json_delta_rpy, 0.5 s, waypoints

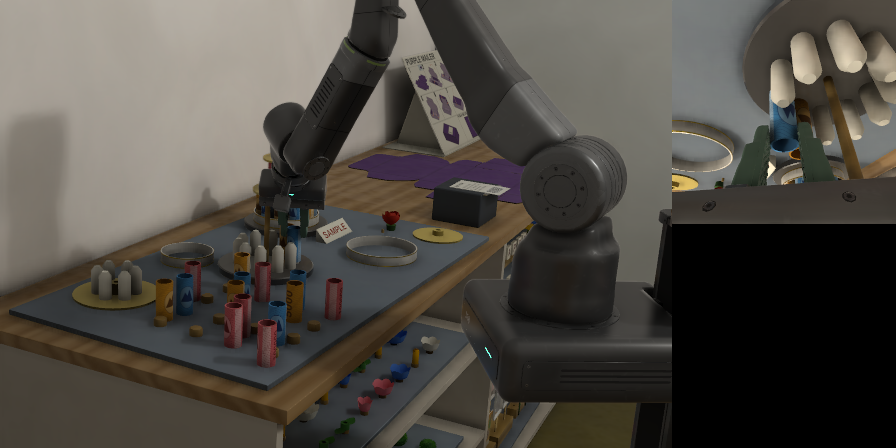R 411 -413 88, -8 -48 -87, 99 -16 0, 24. Base. Camera 524 1281 595, -11 -95 -28, -99 9 5

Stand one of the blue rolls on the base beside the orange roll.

{"arm": {"position": {"x": 0.5, "y": 0.7, "z": -3.3}, "rotation": {"roll": 0.0, "pitch": -0.1, "yaw": 0.0}, "grip": 0.35}}
